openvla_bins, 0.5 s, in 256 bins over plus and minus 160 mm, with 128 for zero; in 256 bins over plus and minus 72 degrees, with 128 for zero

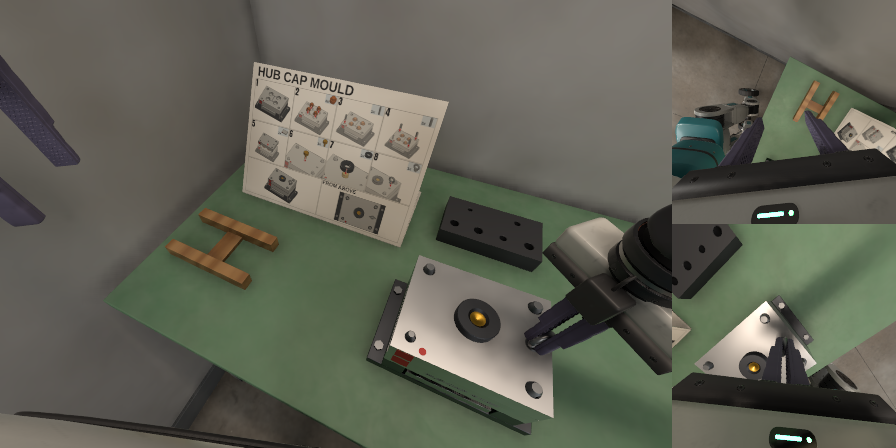R 268 149 375, 0 64 77, 32 73 -61, 7. L -297 -43 293, 0 63 77, -17 -76 63, 77. Base. Head 7 50. Camera 528, 0 -64 -77

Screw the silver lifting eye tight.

128 128 128 128 129 129 95 128 128 128 128 128 128 153 128 128 128 128 128
